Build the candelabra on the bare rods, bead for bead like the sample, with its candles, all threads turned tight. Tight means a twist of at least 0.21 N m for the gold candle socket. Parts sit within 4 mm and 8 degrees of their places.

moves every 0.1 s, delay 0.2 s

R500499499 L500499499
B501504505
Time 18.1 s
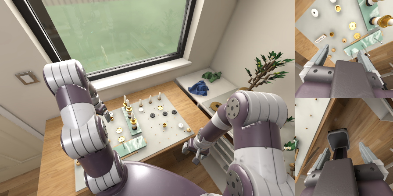C548 R564684309500600500595500468094e561558293 L427663356500600501595501468094e445552316

B502514519
B503528536
R496499500 B505540551
B505547560
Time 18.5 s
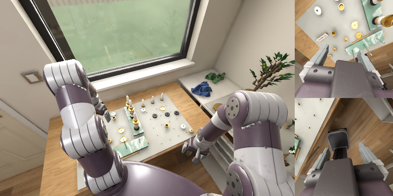C547 R562684309499600500595501468094e561558292 L425662357499600501595501468094e444552317

L496501500 B505549563
B505546560
L503497496 B504539551
B503528537
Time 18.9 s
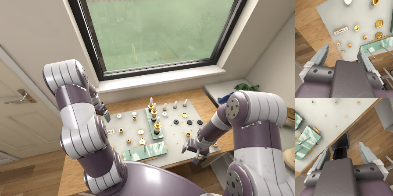C548 R564684308500600500595500468094e566558289 L427663356500600500595500468094e450552315

B502515520
hold
hold
hold
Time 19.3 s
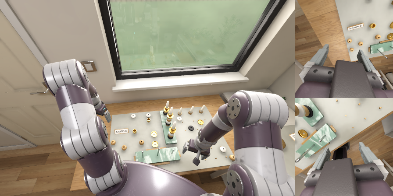C548 R565683308501600500595499468094e564558292 L428663356500600500595500468094e448552315

hold
hold
hold
hold
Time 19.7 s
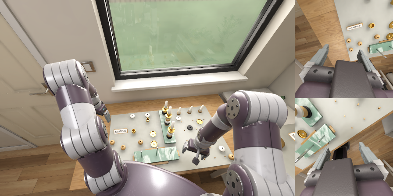C548 R563684309500600500595500468094e561558293 L426663356500600500595501468094e444552316

hold
hold
R501500501500501500466 L502501498500500500460
R505505511500504500500 L507509493500500500460
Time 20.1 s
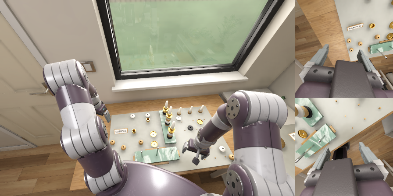C548 R564684309500600500595500468094e561558293 L427663356500600500595501468094e445552316

R509510523500507500500 L513519488500500500462
R514516534500510500500 L520529483
R518519542501512500500 L526536480
R520520546501513500500 L527539478
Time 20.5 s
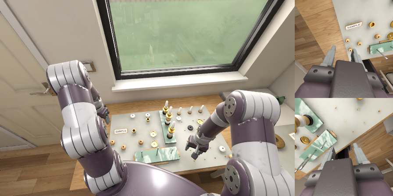C548 R566687316500600500592500461060e563561296 L431669353500600500595500468051e446553317

R519520547501513500500 L527539477
R518520546501513500500 L527538477
R519520546501513500500 L526538477
R519520547501513499500 L526538477
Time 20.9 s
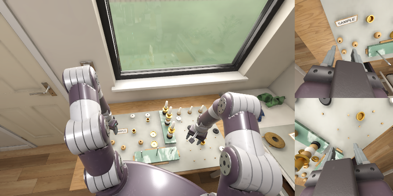C548 R574696336500600500583500444060e567573306 L442687344500600500595500468051e447562324

R519519548501513499500 L525537479500500500500
R518519547501514500500 L520530483
R517518545501514500500 L515521487
R514514538501511499500 L508510492
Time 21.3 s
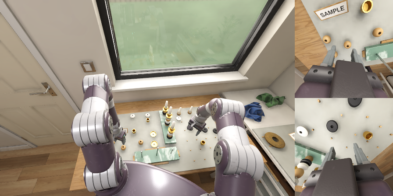C548 R582705357500600499570499429060e571590315 L453704335500600500595500468051e453576333

R510508527502508499500 L502502497
R505503514502505500500
R501500504
hold
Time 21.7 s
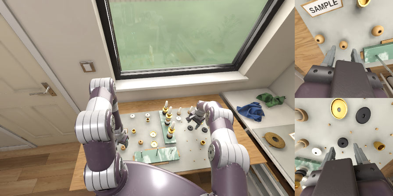C548 R587710371500600499558500419060e573608319 L456709332500600500595500468051e456582335

hold
hold
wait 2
R500498498
hold
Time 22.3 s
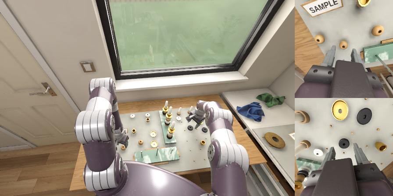C548 R588711372500600500558500418060e574609319 L456709333500600500595500468051e456582336

hold
hold
L500509499
L500520499
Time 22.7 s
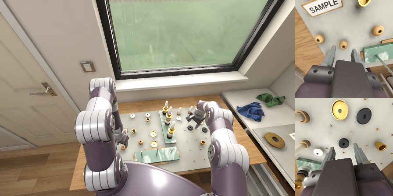C548 R588710372500600500558500418060e574609319 L456709333500600500595500468051e456582336

L500524499
L500523499
L500517498
L500511499
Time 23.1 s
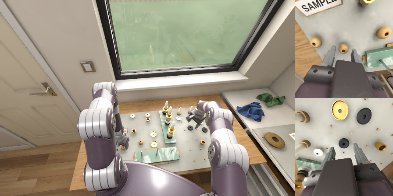C548 R588710372500600500558500418060e574609319 L456717332500600500595500468051e455589338

L500505499
hold
hold
L500499499500500500460
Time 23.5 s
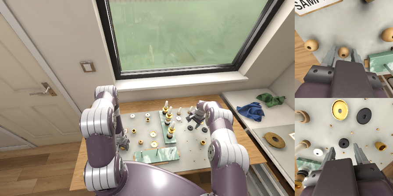C548 R588710372500600500558500418060e574609319 L456722332500600500595500468051e455595340

L500499499500500500460
L500499499500500500460
L500499499500500500490
L501497499500500500490
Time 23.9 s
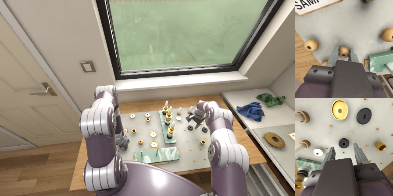C548 R588710372500600500558500418060e574609319 L456722332500600500595500468034e455595340

L503486500500501500490
L507474500500503500500
L517464498500506500500
L527459497500509500500
L534460497500510500500
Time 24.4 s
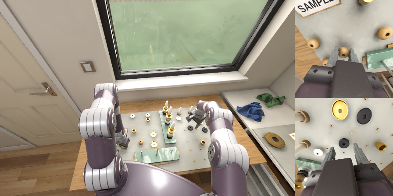C548 R588710372500600500558500418060e574609319 L458716333500600500594500466034e457589338

L538462497500510499500
L540464496499510499500
L540466495499509500500
L542468493500509500500
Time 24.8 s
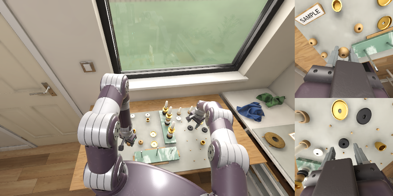C548 R587710372500600500558500418060e574609319 L471699332500600501588501453034e471572330

L544472492500510500500
L546475492500510500500
L548479491500510500500
L550485489499510499500
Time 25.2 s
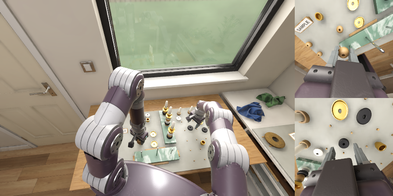C548 R587710372500600500558500418060e574609319 L490685329500600500581500441034e485559318

L548490487499510499500
L538495489499508499500
L526499492500506499500
L515501494500504499500
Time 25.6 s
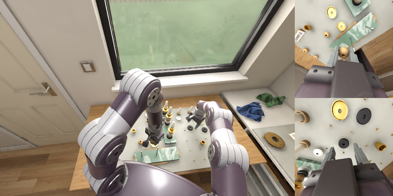C548 R587710372500600500558500418060e573609320 L511678325499600500571501430034e495555307

L507500496
L502500498
hold
hold
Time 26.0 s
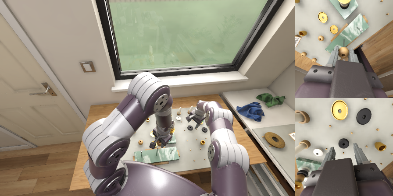C548 R587710372500600500558500418060e573609320 L519678322500600500567500425034e499556305

L500499499
hold
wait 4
L498499499
hold
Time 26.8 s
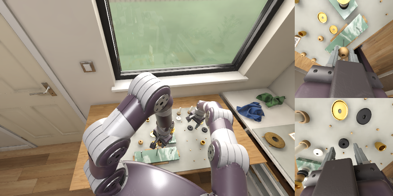C548 R587710372500600500558500418060e573609319 L519678322500600500567500425034e500556305

hold
hold
R499509499 L494500493
R498520499 L490501488
R498524498 L491503489
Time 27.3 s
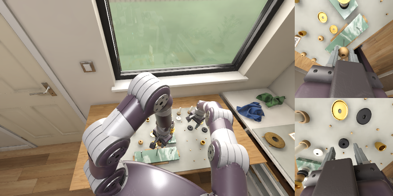C548 R587710372500600500558500418060e573609320 L519678322500600500567500425034e499556305

R499523499 L494504493
R499519499 L497506497
R499512499 L498510498499500501506
R499505500 L499516499498500502500
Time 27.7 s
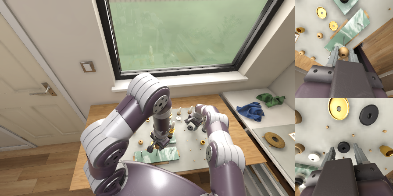C548 R587720372499600500558500418060e573619320 L516680318500600500566500425034e499556304

R500501499500500499460 L499522499497500504500
R500499499500500499460 L499523499494500507500
R499499499500500500460 L499521499491500510500
R499499499500500500490 L499520499490500511500
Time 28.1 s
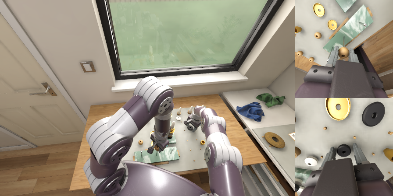C548 R587724372500600500558500418043e573623320 L515687318497600497567500425034e504562308

R500499499500500500490 L499521499490501511500
R499499500500500500490 L499524499491501510500
L499528499494500507500
R499499499 L499533500497500503500
